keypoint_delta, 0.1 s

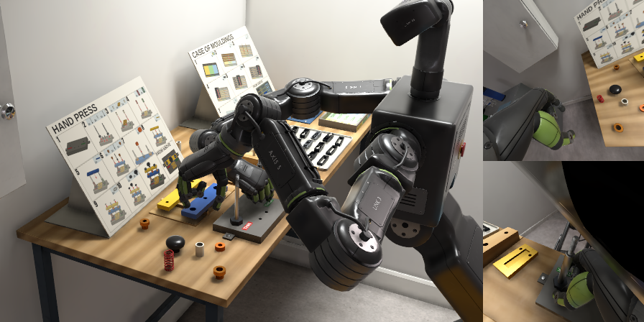R 62 792 1442, 17 90 39, 92 -1 -39, 24, tips 15 20 124, 15 74 125, 6 44 74, -10 40 66, -21 39 60. L -64 598 1055, 0 100 1, 99 0 -10, 26, tips 15 -18 124, 15 -75 125, 6 -43 74, -10 -40 66, -22 -39 60. Base. Camera 828, 1 43 90, 100 -2 0

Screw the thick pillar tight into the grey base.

R500499500504500498493501501t500504500i500496500m500500500r500500500l500500499 L500500500496500500505500499t500501500i500500500m500500500r500500500l500500500 B500500500
